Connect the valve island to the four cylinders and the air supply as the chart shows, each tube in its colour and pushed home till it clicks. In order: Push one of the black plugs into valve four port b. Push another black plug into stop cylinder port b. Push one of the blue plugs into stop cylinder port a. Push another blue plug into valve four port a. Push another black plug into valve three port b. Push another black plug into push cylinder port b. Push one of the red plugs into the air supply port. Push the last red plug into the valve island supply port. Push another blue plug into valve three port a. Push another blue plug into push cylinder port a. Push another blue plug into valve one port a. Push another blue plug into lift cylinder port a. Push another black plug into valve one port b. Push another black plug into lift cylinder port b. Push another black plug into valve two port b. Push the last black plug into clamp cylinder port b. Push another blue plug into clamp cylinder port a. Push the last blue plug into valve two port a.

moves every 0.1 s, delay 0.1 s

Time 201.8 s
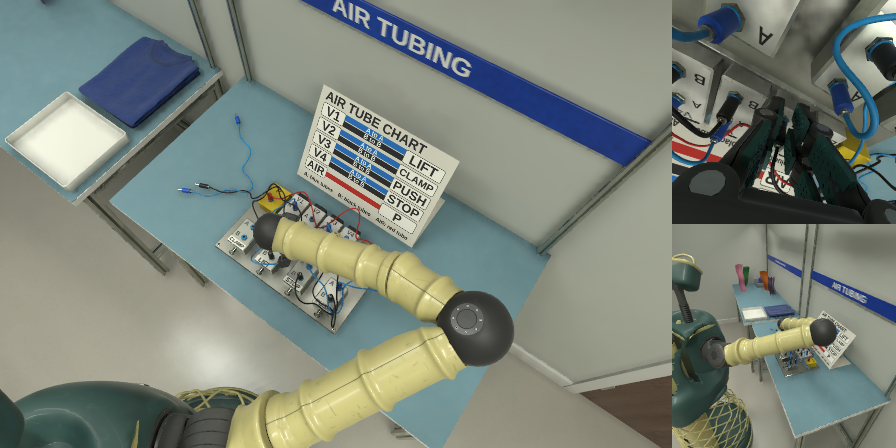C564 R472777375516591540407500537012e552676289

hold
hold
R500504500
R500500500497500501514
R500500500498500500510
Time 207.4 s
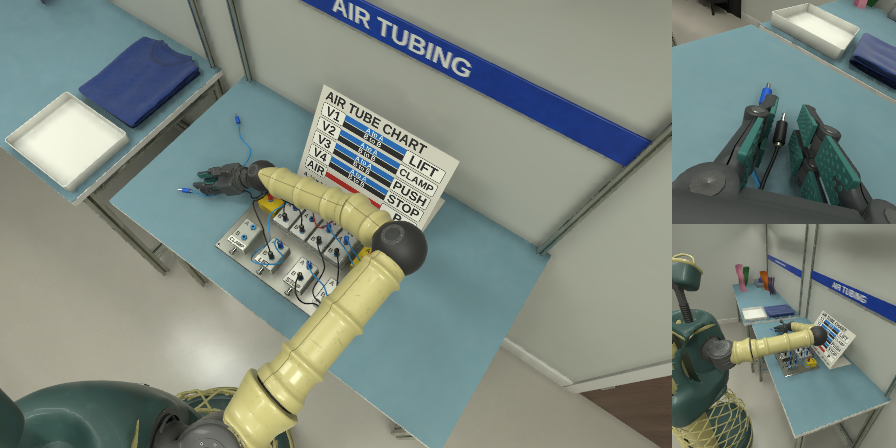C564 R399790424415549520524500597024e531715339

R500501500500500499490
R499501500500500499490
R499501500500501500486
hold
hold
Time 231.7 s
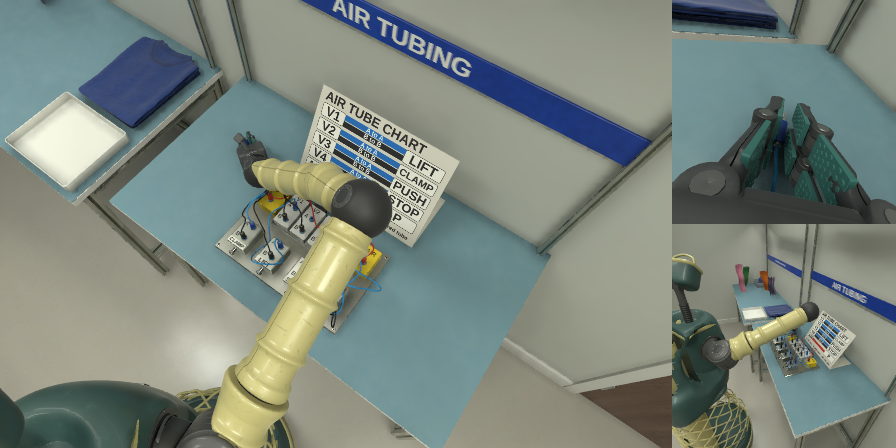C564 R428790461469550581593501536012e510686347

hold
hold
R500495500
R501485500500501500500
R503466501501504501500e494472491
R506449501501506502500e493460485
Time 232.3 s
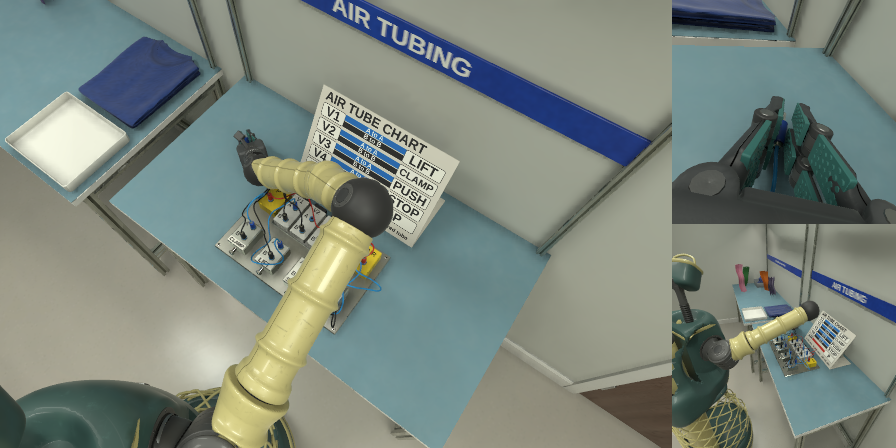C564 R428783461470549582594501534012e510681345

R512440501501510504500e492454480
R517438500502513505500e491452476
R521441497501516505500e488452475
R525442493501519505500e485451472
R529447486500522505500e482450470
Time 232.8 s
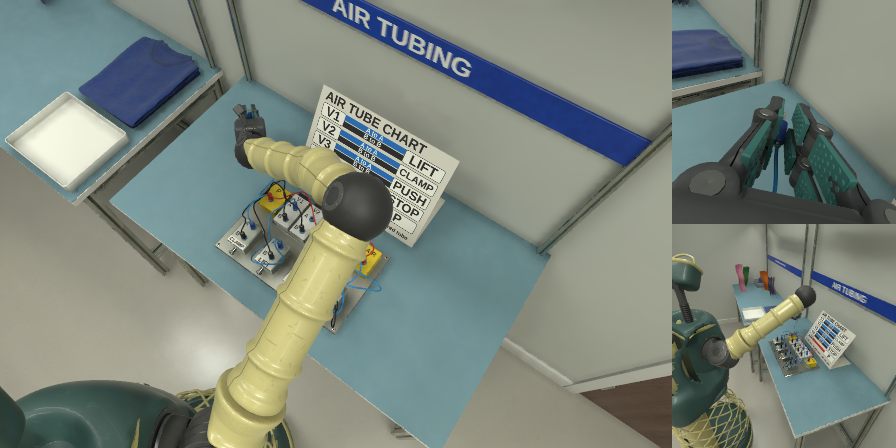C564 R438752460487545588599509509012e505656332

R533453479498524505500
R537461473496526505500
R539468468494526505500
R539474463492526506500
R540478459490526507500
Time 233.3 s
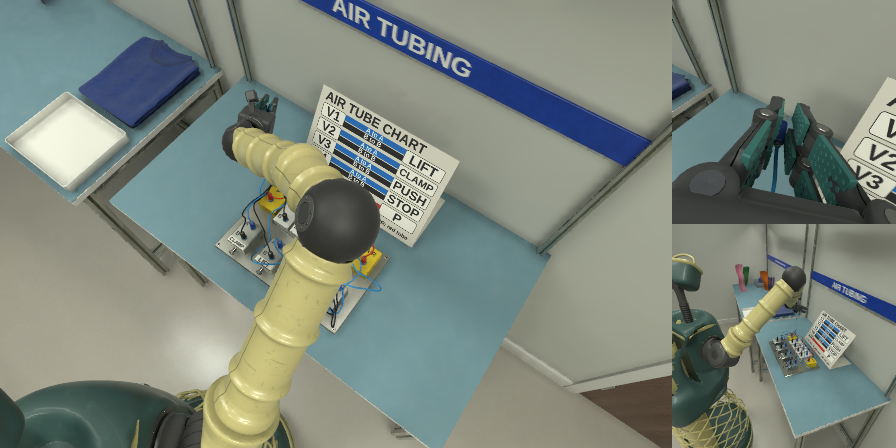C564 R456733447518550585594518470012e499637317

R538484456488524508500
R536488454485522510500
R533492453482519512500
R528496453480516514500
R523500454478513517500
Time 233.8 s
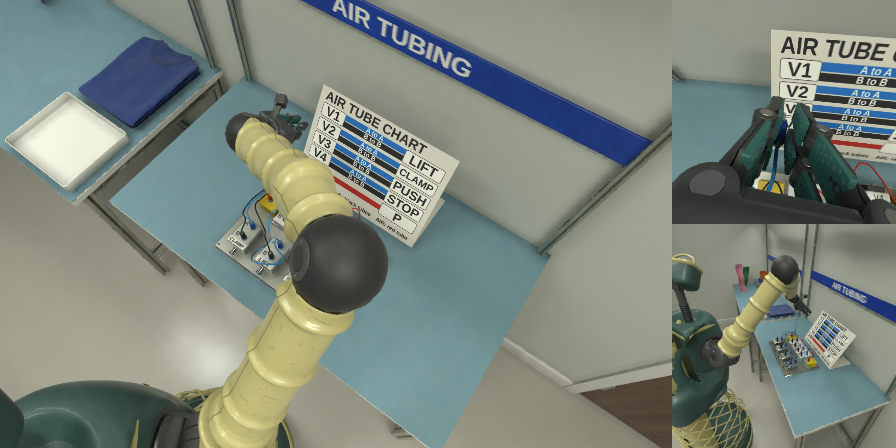C564 R474726422535574558570520432012e499624297

R518504456476510520500
R513509459474507522500
R509514463474505523500
R507519469475505524500
R506525473476505525500
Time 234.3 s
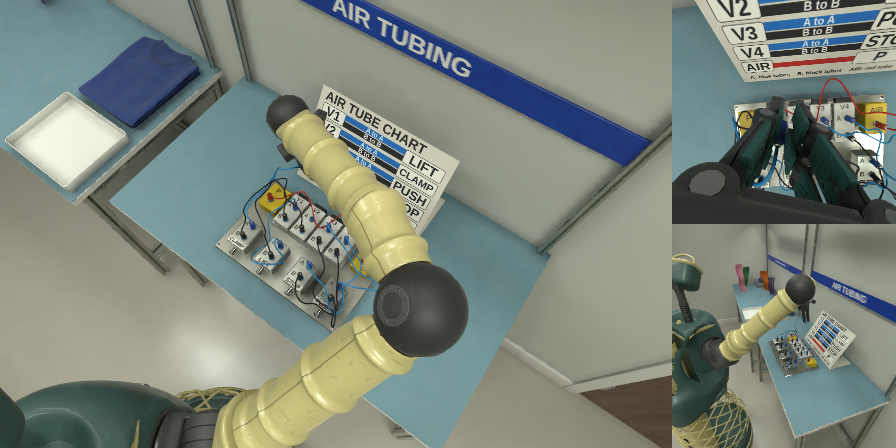C564 R482731398502599512551509415012e529641286

R506534479478505526500
R507541485480505526500
R506547492484505523500
R505548498488505519500
R503541499493503512500
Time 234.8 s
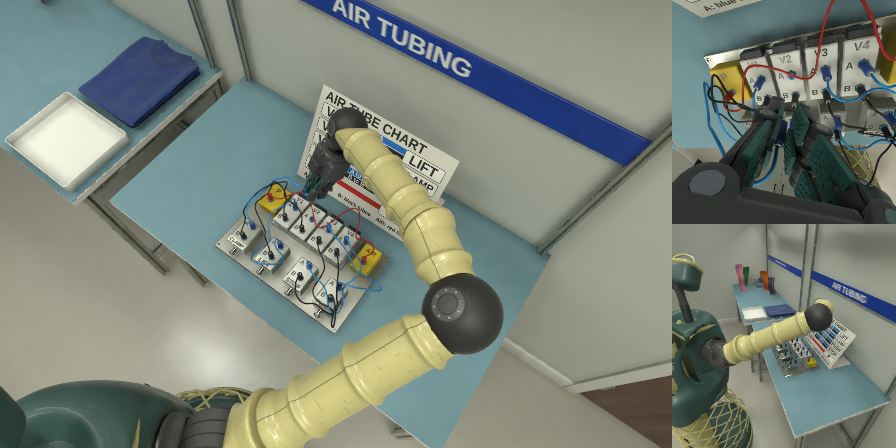C564 R485750391463591484542501409012e544662291

R501530500497502506500
R500517500499501503500
R499508500
hold
hold
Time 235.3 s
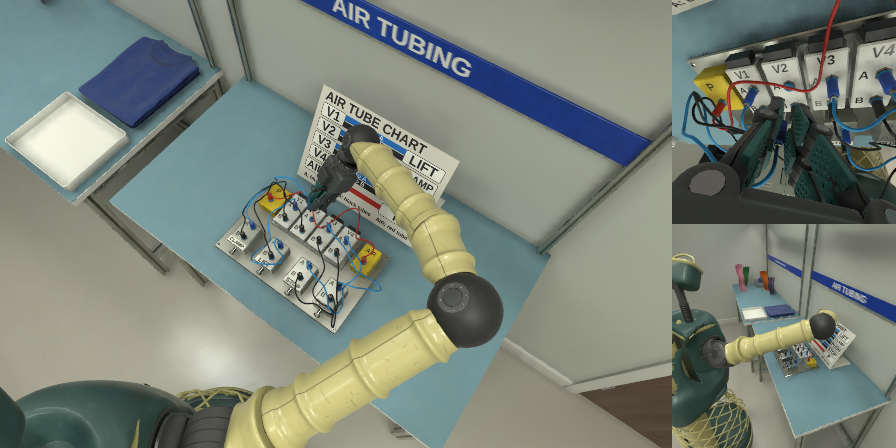C564 R486762392453586480540500408012e548673295

hold
R500507500
R499514500
R499518500499500500500
R499518500
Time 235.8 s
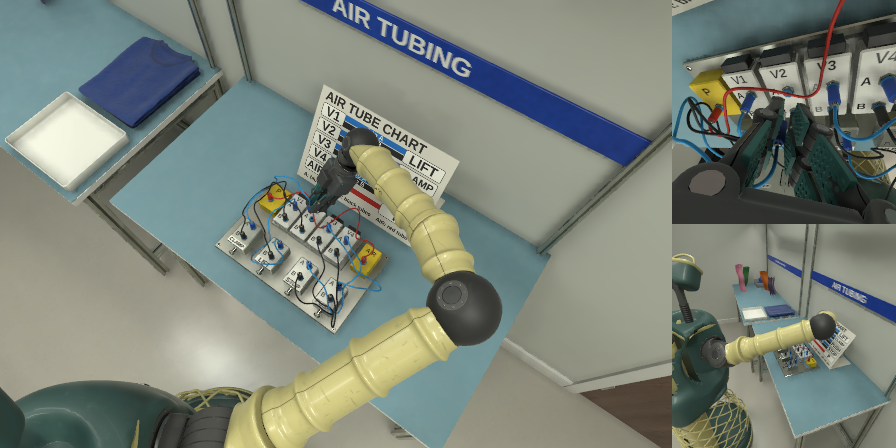C564 R485766392454586480540500408012e548674296

R499515500
R499512499
R500507499
R501503500
R504500502
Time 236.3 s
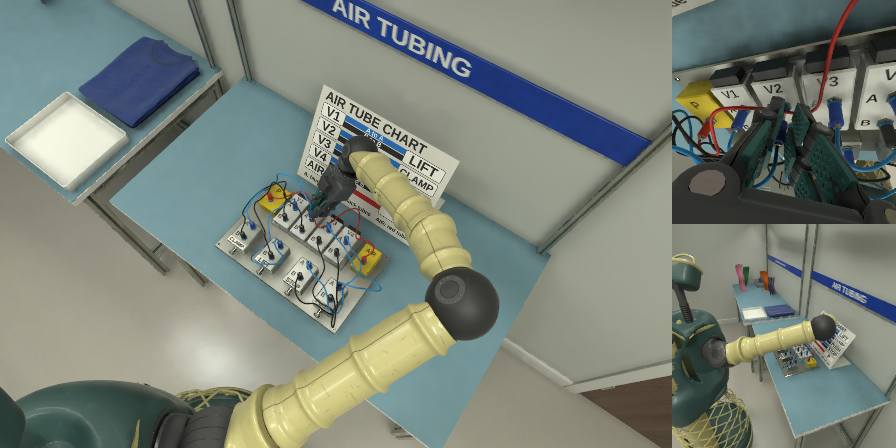C564 R486773392454586480540500408012e548676298

R506500503
R508500504
R509501504
R509502504
R508502504
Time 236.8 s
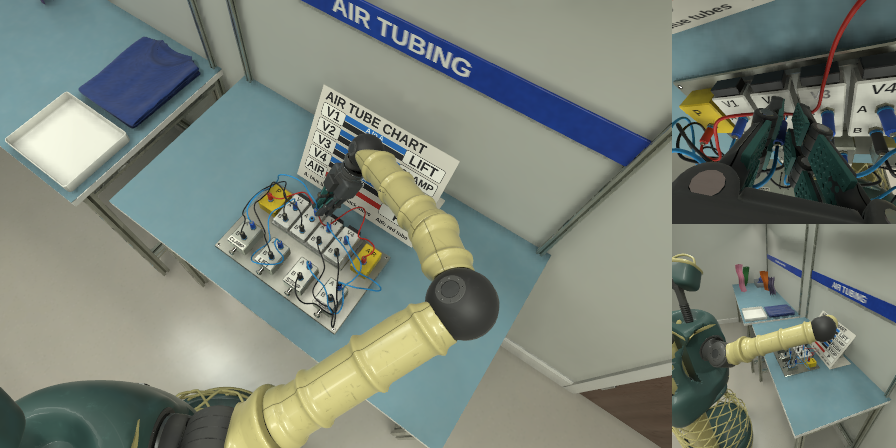C564 R490773394453586480540500408012e549678299

R507501503
R506500503
hold
R500498500
R494494497
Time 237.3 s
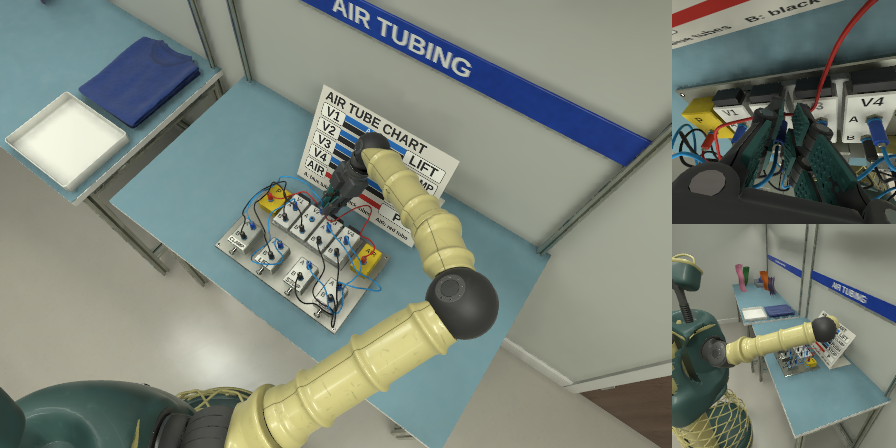C564 R493774395453586480540500408012e549678299

R489489495
R486484494
R484481493
R488480495
R492482496
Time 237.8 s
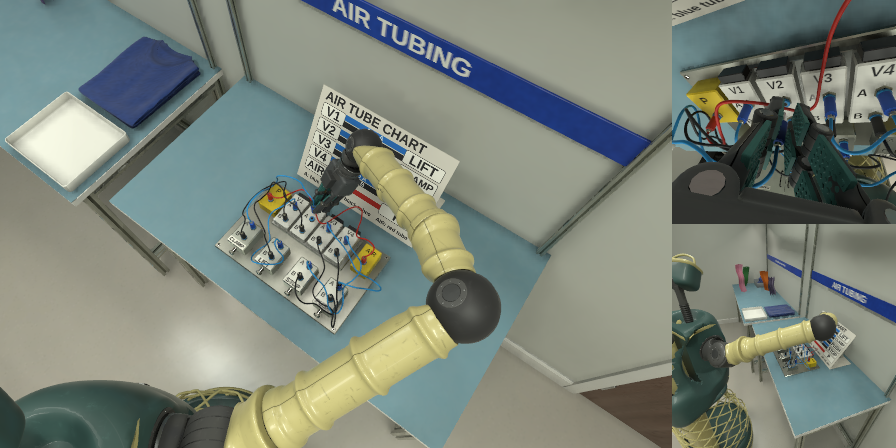C564 R487767392454586480539500408012e548675297

R496489498
hold
hold
hold
R499500501501494500500
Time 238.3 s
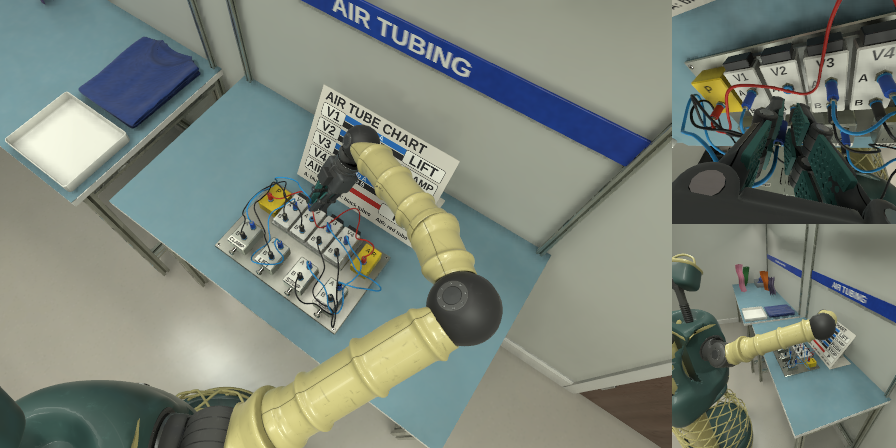C564 R486763392454586480540500408012e548673296

R498499502501487500500
R496500503500481499500
R496500504500477499500
R495499504500472500500
R494499504500469500500
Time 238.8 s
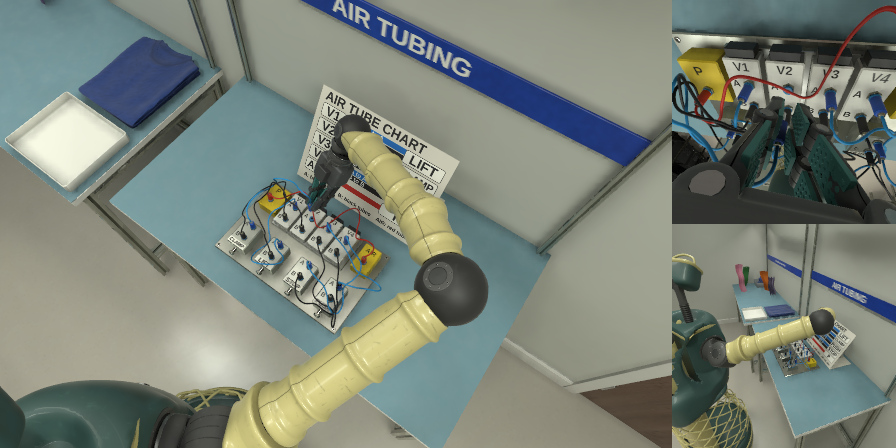C564 R485763393462587467566500425012e544673303

R493500503500466499500
R492500503500464499500
R492499502500462500500
R492499501500462500500
R492499500500463499500
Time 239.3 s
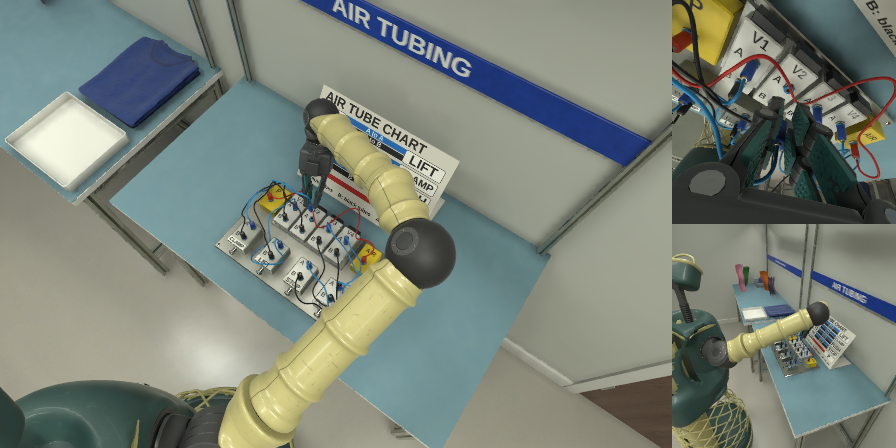C564 R482763395490587451598501482012e533672318

R491499499500463499500
R491499498500465500500
R493499498500467500500
R495499497500471500500
R495499497500475499500
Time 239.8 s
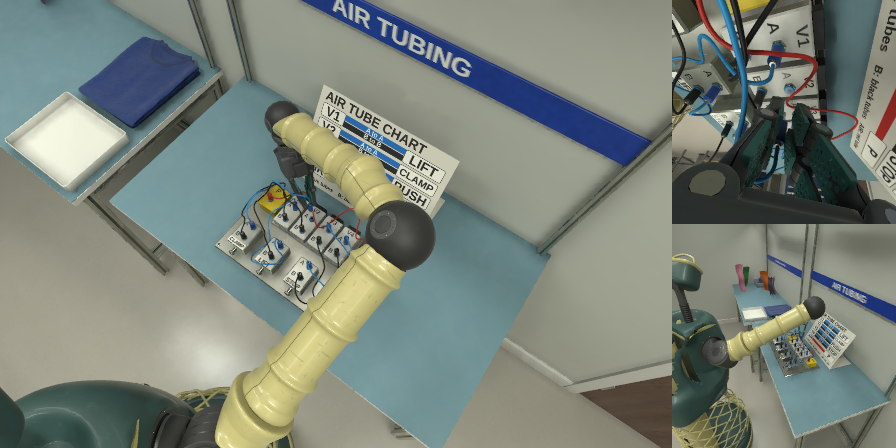C564 R478763394525587457586501551012e524668325

R496499497500480499500
R496499498500484500500
R498500499500491500500
hold
hold
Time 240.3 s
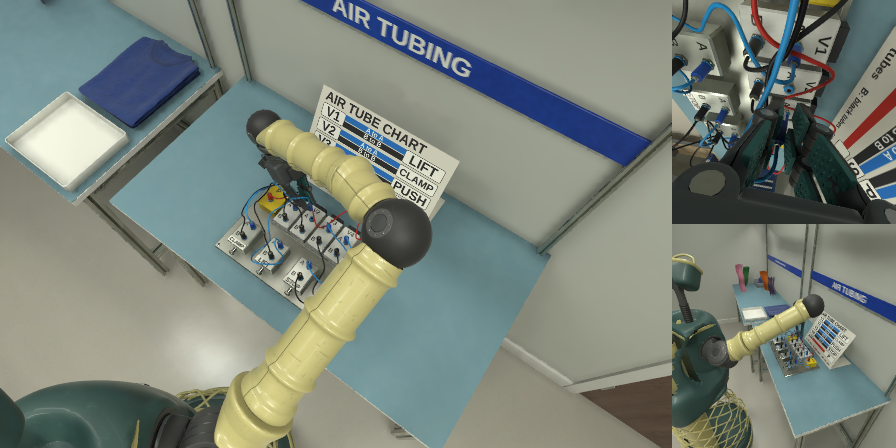C564 R477763394535586464571500570012e523667326

hold
R500506500
R500513500
R500517500
R500517500
R500514500
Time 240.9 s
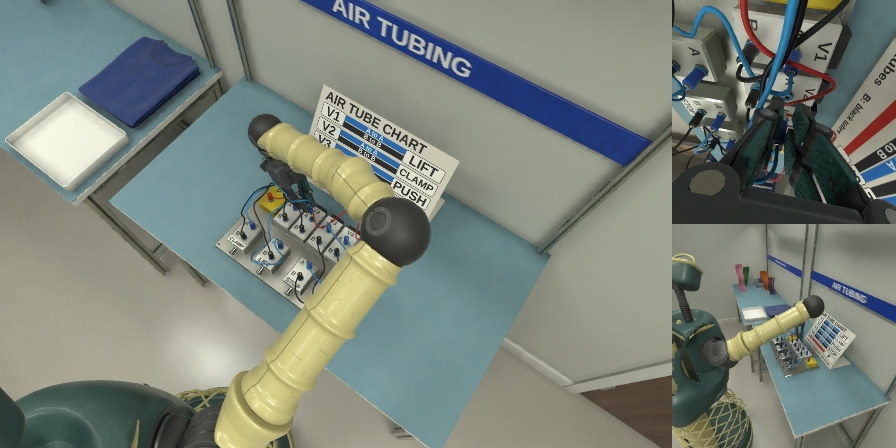C564 R477767394535586464572500570012e523668327

R500510500
R499508500
R499507499
R500506500
R500506500
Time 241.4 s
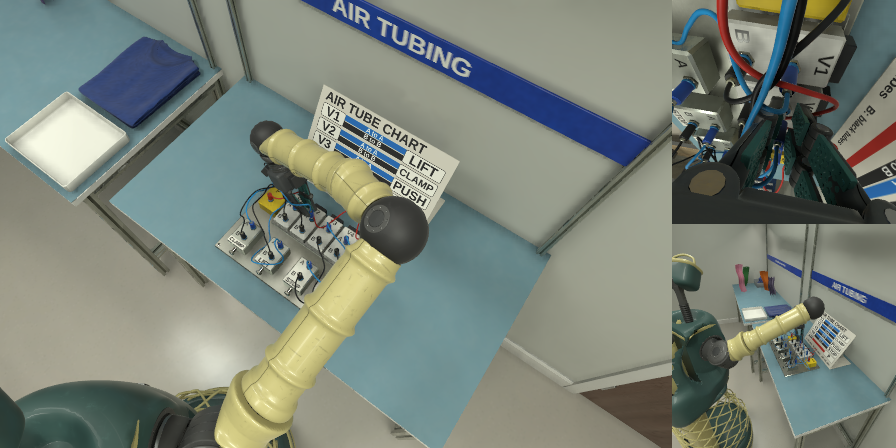C564 R477773394535586464572500570012e522671329

hold
hold
hold
R501501500500506500500
R502501501500512500500
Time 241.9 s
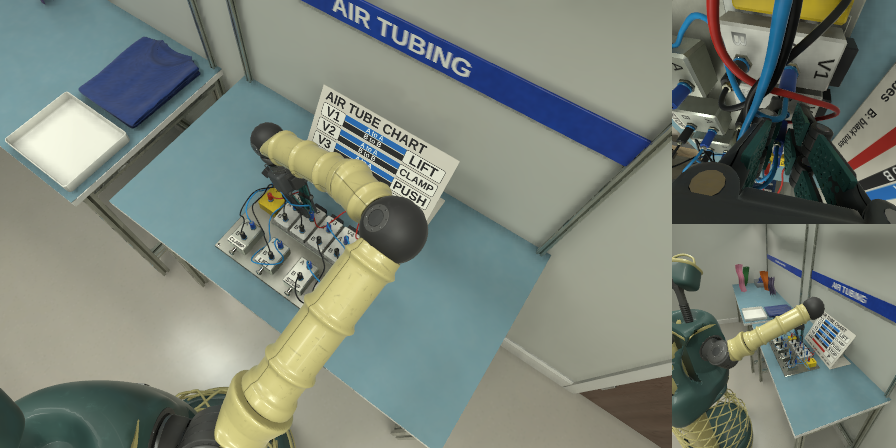C564 R477774394535586464572500570012e522671329

R502501502499516501500
R503501502500517500500
R503501501500518500500
R503501501500519500500
R503501501500519500500
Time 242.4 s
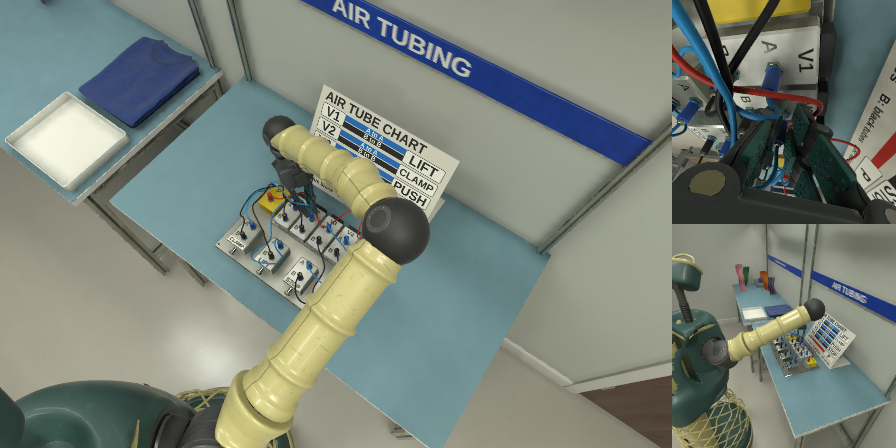C564 R478774395522586455590501544012e524674329

R503501501500519500500
R503500501500516500500
R502500500500512500500
R501500500500507500500
hold
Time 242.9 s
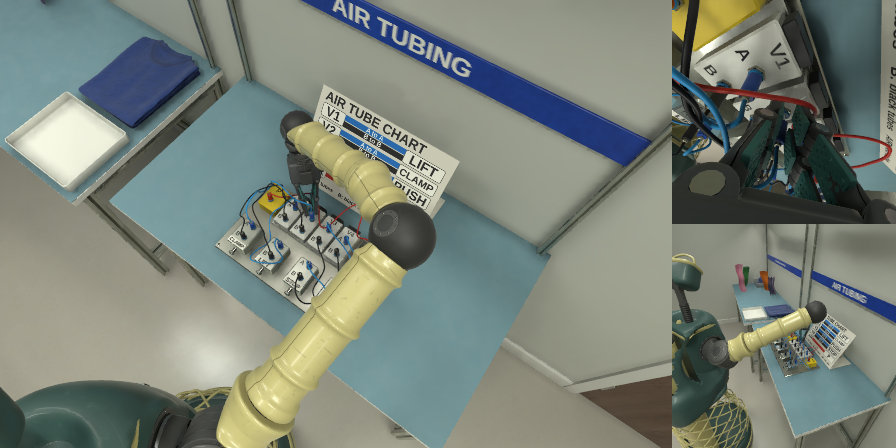C564 R480775395508586450598501519012e526675328

hold
R499504499
R499508499
R500510500
R500510500
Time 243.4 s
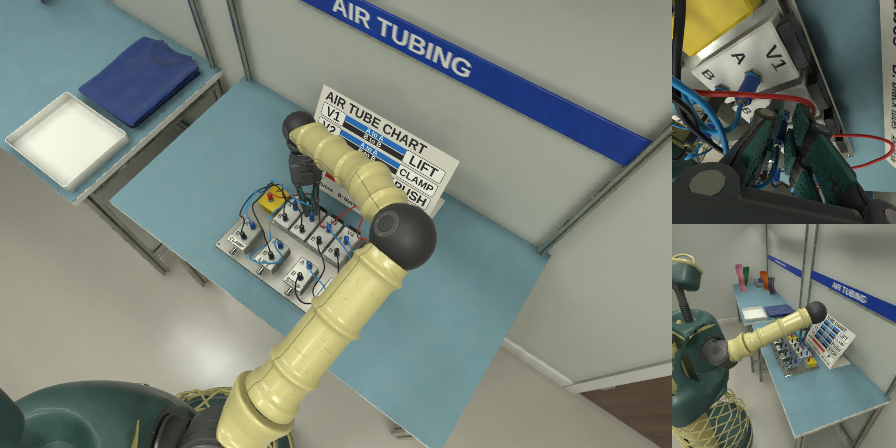C564 R480776395508586450599501517012e526676328

R500511499
R500509499
R500509499
hold
R500509499502501500500
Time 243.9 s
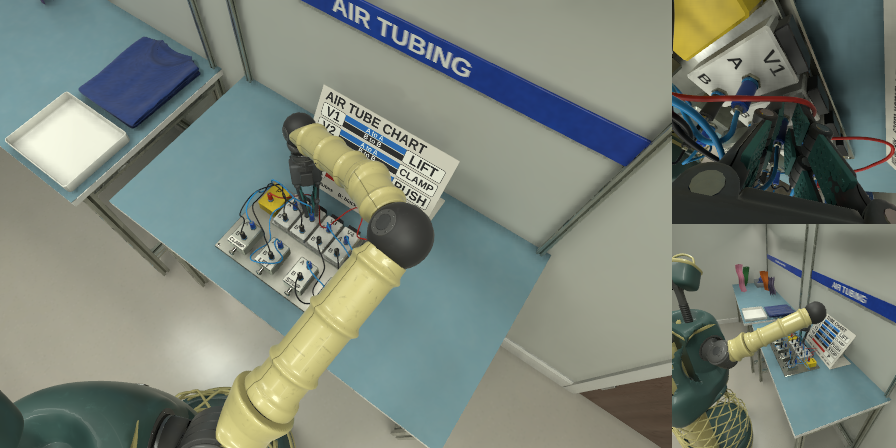C564 R480777395508586449599501517012e526676329

hold
hold
R500502499
R500497499
R500496499
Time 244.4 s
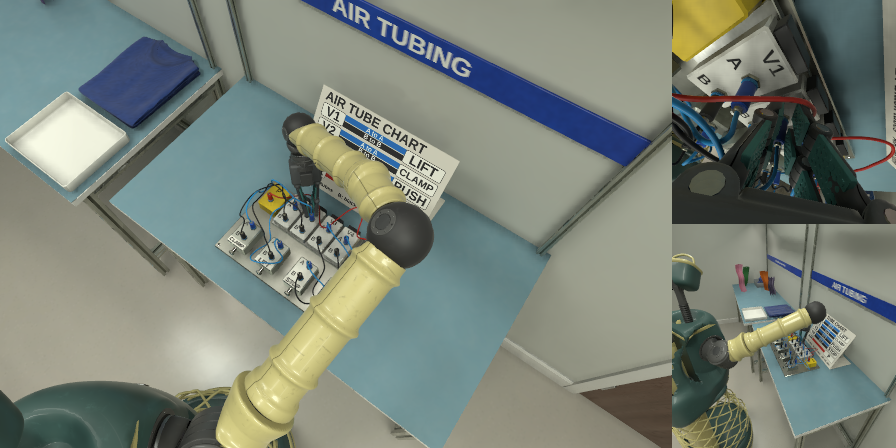C564 R480777395508586449599500516012e526676329

hold
R499496500
hold
hold
R499501500
R499506500
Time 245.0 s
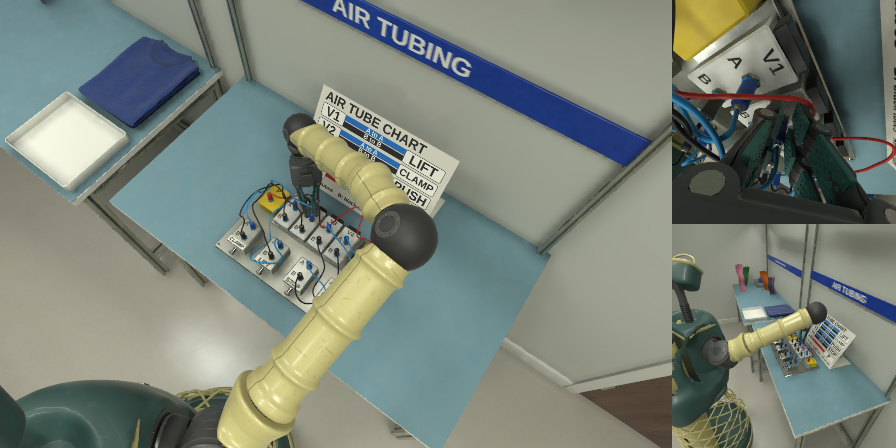C564 R480777395507587451599501516012e527676328

R499507500
hold
hold
R499503499
R499500499501500501515
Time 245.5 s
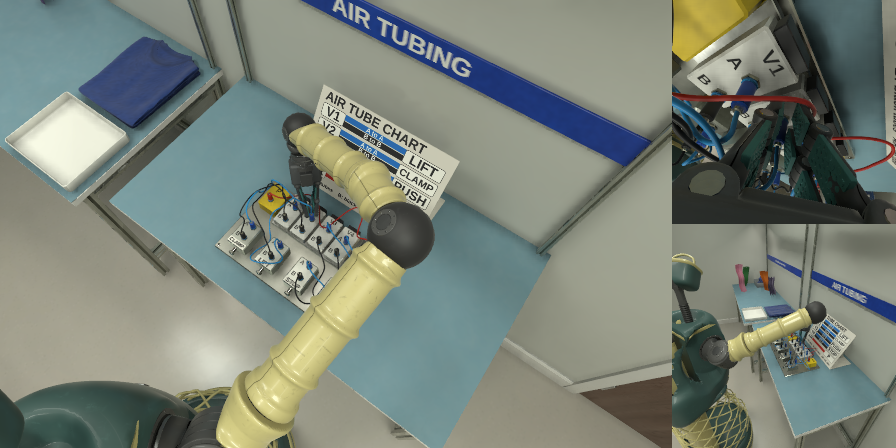C564 R480777395508586449599500516012e526676329

R499499499501500501510
hold
hold
R500499500
R500494502
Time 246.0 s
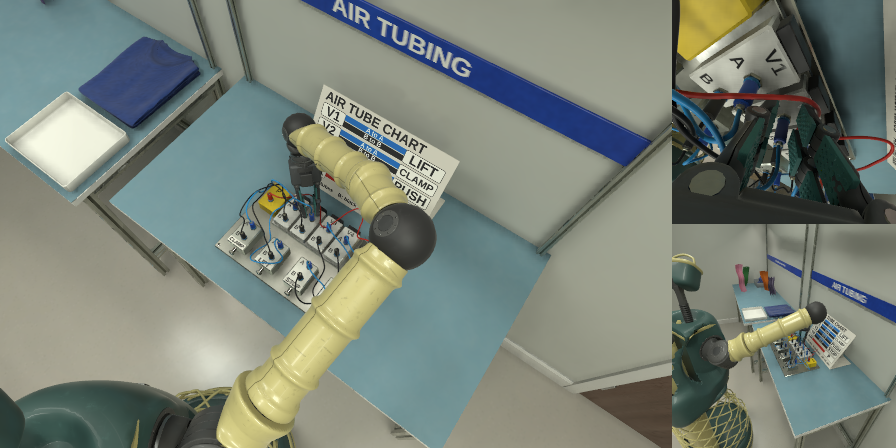C564 R480777395507586450599501516022e527676328

R500486503
R498469505
R498453507501500500500e498485492
R498443507503499500500e500481487
R499441504504499500540
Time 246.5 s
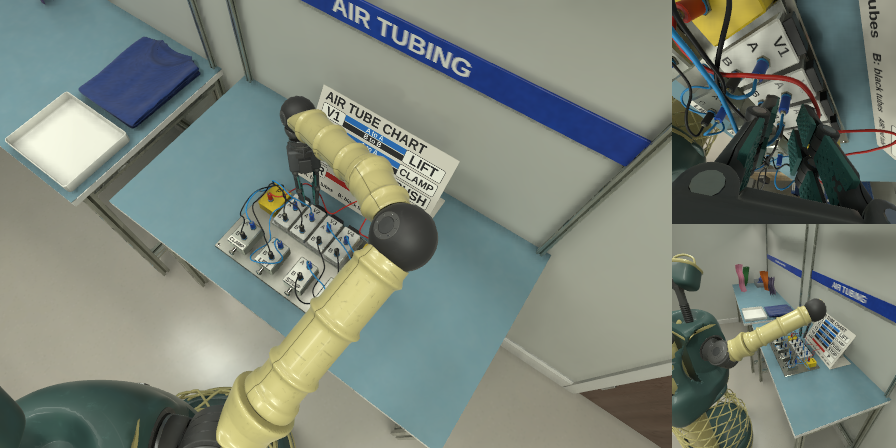C564 R480761398507587452599501516022e526671326

R499440499509500502540
R499445495513500503540
R494456497518501505540
R485468503521501505536
R485476507516501503500
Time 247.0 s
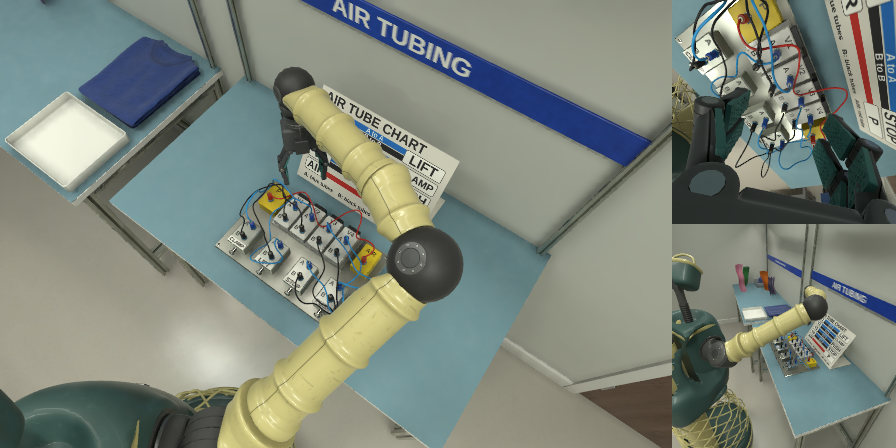C564 R478734398502597474599502516090e532661310

R489478508509500500500
R494486506
R497493502
R500498500
hold
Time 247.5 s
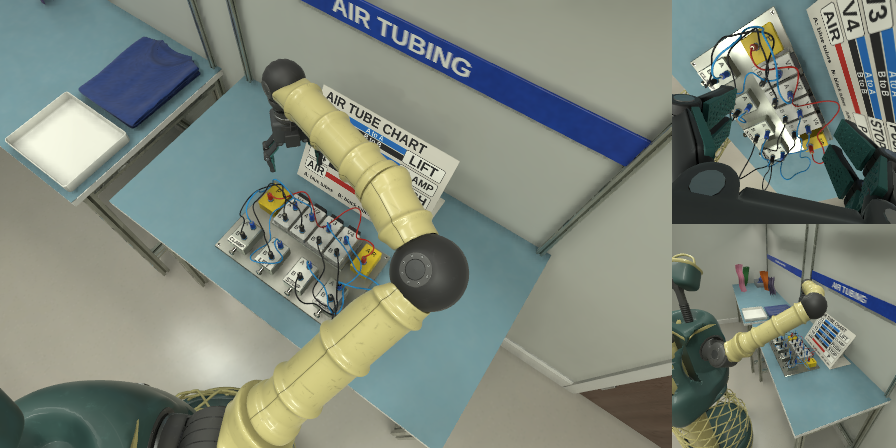C564 R474726401502599486599501517099e533657305

R499500500
hold
hold
hold
hold
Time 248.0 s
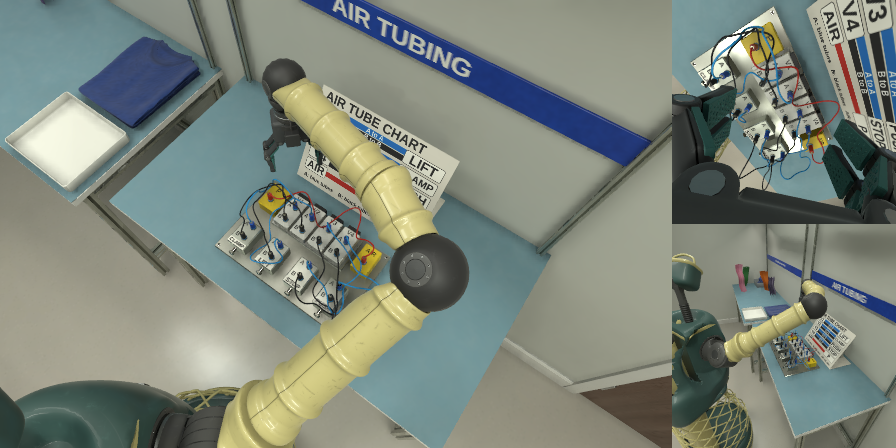C564 R474726401502599486599501517099e532657305

hold
hold
hold
hold
hold
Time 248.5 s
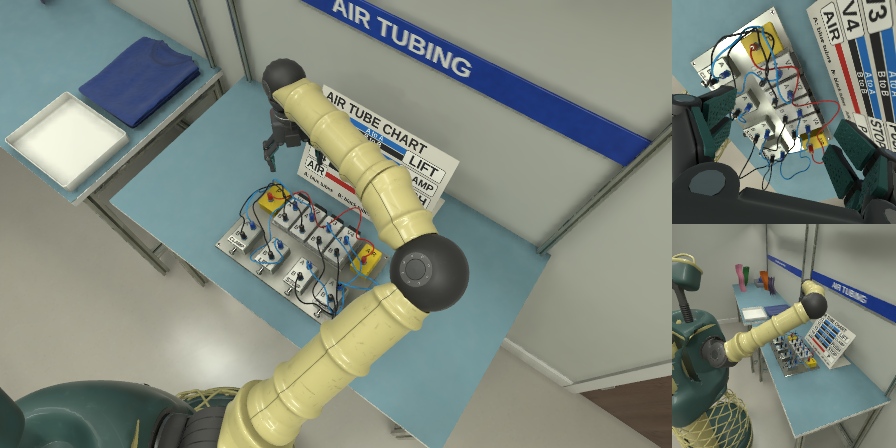C564 R474726401502599486599501517099e532657305

done
